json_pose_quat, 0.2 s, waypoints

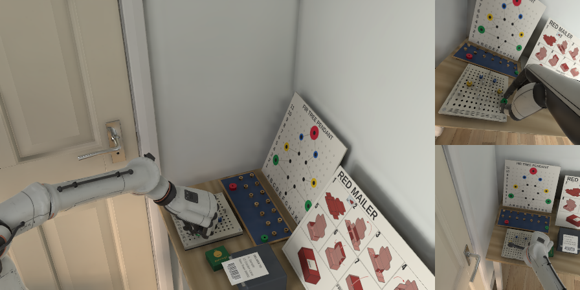R 558 -96 53, 10 8 -99, 66 -76 1, 5, tips 21 46 177, 22 83 179, 9 62 97, -14 59 86, -30 57 78. Base. Camera -246 -789 1169, 63 48 -61, 60 -80 -2
{"arm": {"position": [0.558, -0.096, 0.053], "rotation": [0.019, -0.935, -0.349, -0.061], "gripper": 0.005, "thumb": [0.021, 0.046, 0.177], "index": [0.022, 0.083, 0.179], "middle": [0.009, 0.062, 0.097], "ring": [-0.014, 0.059, 0.086], "little": [-0.030, 0.057, 0.078]}, "base": [0.000, 0.000, 0.000]}

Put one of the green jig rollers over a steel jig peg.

{"arm": {"position": [0.557, -0.096, 0.049], "gripper": 0.000, "thumb": [0.021, 0.051, 0.176], "index": [0.023, 0.079, 0.177], "ring": [-0.014, 0.058, 0.087]}}
